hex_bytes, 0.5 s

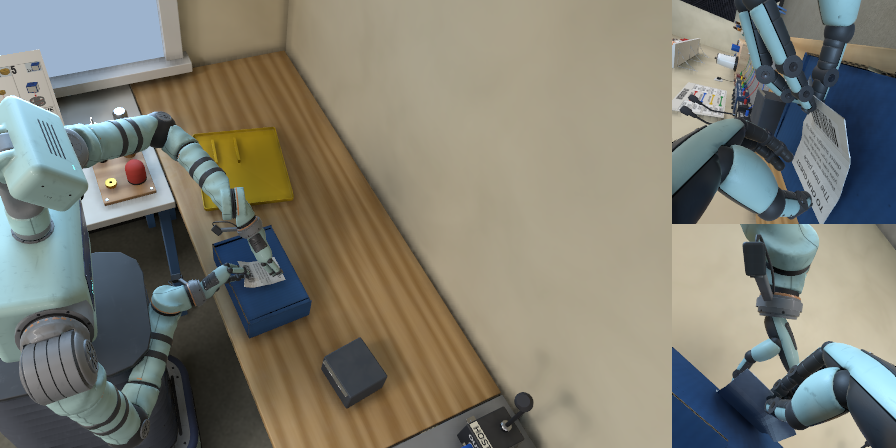R -77 1256 763, 76 52 40, 47 -86 22, 0, tips 13 33 104, 18 41 105, 3 41 105. L -10 1269 805, 40 91 14, -46 6 89, 34, tips 13 -16 104, 18 -62 105, 4 -63 105. Base. Camera 1376, 10 80 60, 99 -12 0

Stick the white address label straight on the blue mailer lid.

800800800800800800FFF80080080080080080080080080083C7F188680080080094D800800800800800800800800800800800800
